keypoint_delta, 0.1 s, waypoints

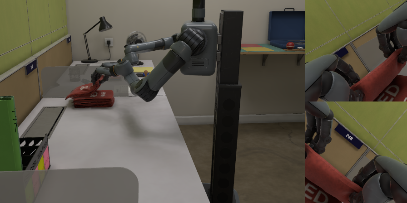R -315 472 2059, -52 85 0, -85 -52 -1, 5, tips 17 37 122, 24 58 125, 6 59 125, -13 52 121. L -317 468 1933, -46 84 27, 80 53 -28, 4, tips 18 -40 121, 25 -61 124, 6 -61 124, -13 -56 121. Base. Camera 1364, 0 29 96, 100 0 0

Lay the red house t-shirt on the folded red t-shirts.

R521522501495498500503502500t502516494i499487495m500493497r500499500 L520523500497497501504502499t501487495i499511496m500505498r500500500 B500500500
